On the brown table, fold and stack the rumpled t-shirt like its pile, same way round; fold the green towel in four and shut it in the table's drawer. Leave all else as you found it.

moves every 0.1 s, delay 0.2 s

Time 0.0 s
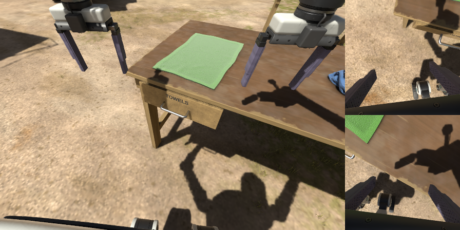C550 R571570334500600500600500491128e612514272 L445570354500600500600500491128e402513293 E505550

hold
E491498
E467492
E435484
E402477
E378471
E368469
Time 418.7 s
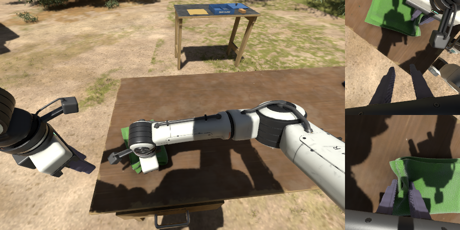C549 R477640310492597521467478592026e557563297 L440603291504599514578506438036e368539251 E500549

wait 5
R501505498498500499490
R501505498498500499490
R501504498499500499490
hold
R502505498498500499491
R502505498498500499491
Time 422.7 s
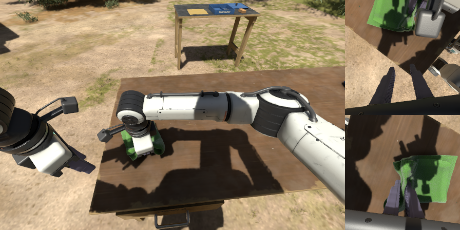C549 R476626314496599513466486593012e553555299 L440603291504599514578506438036e368539251 E500549

hold
R500500500
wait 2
R498493503499500500500
R496486507499501500500
R495478511498502500500
R494471513498502500500
R495468514498503500500
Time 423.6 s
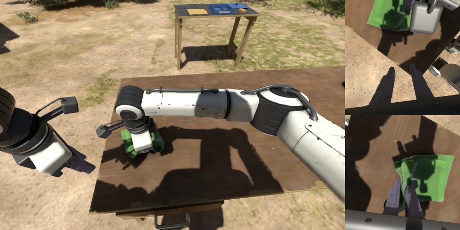C549 R475622316496599512467487594012e552553299 L440603291504599514578506438036e368539251 E500549

R496468514498503500500
R498468514497503499500
R499468514497505499500
R502468513498508500500e495478501
R505468512499510501500e500481501
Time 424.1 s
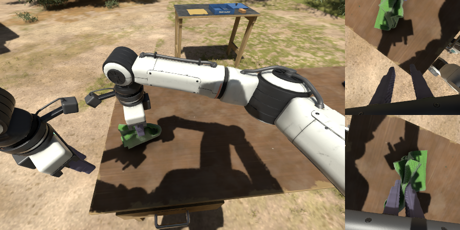C549 R473604324497600508472492596012e547543300 L440603290504599514578506438036e368539251 E500549

R508468513499512501500e501484501
R510470513498513501500e503485500
R512478509498513500500e506488500
R513485505498514500500
R513492503499515501500
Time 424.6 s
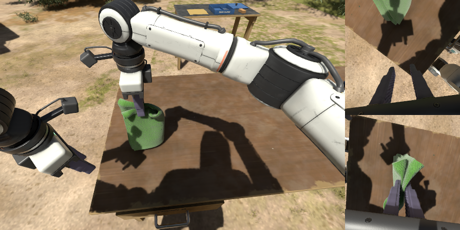C549 R477587331497600505492495600011e548534300 L440603290504599514578506438036e368539251 E500549

R514496502500515501500
R514498502500515501500
R513498502499515501500
R513498501499515500500
R513498501500515500500
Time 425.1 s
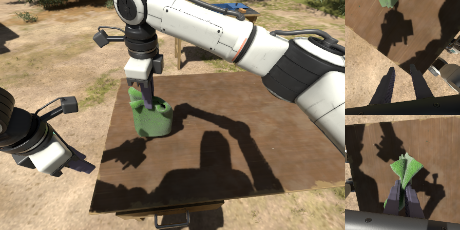C549 R485583332497600505522496597011e555534301 L440602291504599514578506438036e368539251 E500549

R514497501500515501500
R514498501499514501500
R515498501499514501500
R515499501500515501500
R515499501500515501500e517498499
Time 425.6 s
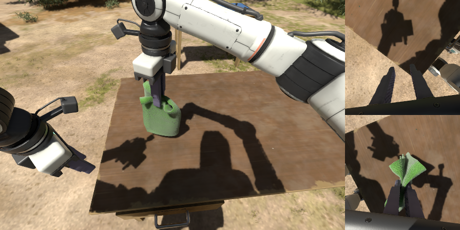C549 R492582333497600505545497589011e562535301 L440602291504599514578506438036e368539251 E500549

R515498500499515501500e516493499
R515498500499514501500e517491498
R516499500500514501500e517494498
R516499500500515501500
R516498500499515501500
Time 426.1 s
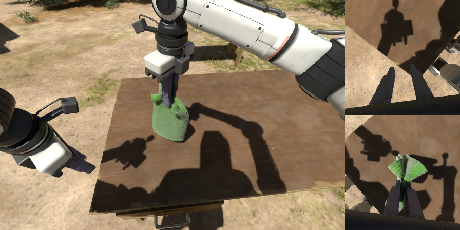C549 R501581333496600506569498572011e571532301 L440602290504599514578506438036e368539251 E500549

R517499499499514501500
R517499499500514501500
R517500499500515500500
R518500499499515500500
R518500499499515501500
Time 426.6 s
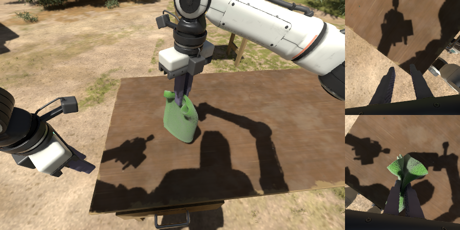C549 R510581333496600507586500551011e580533299 L440602291504599514578506438036e368539251 E500549

R518499498500515501500
R519499497500514501500
R519499497499514501500
R515500498499512501500
R510500499500508500500
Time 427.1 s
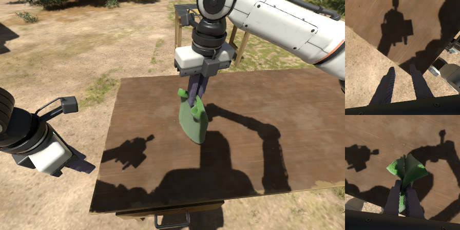C549 R520581332496600507596502529011e589534296 L440602291504599514578506438036e368539251 E500549

R505500499500504500500
R502500500500502500500
hold
R500500500
hold
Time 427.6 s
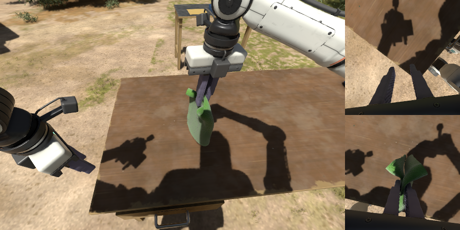C549 R524581331496600507598502519011e591535295 L440602291504599514578506438036e368539251 E500549

B499500500
B492500501
B483500503
B472500504
B463500505
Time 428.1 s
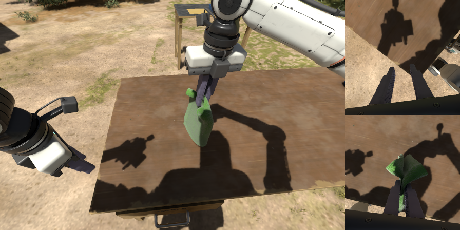C549 R524581331496600507598502519011e591535295 L440602290504599514578506437036e368539250 E500549

B455500506
B448499508
B442499509
B437500509
B434500509
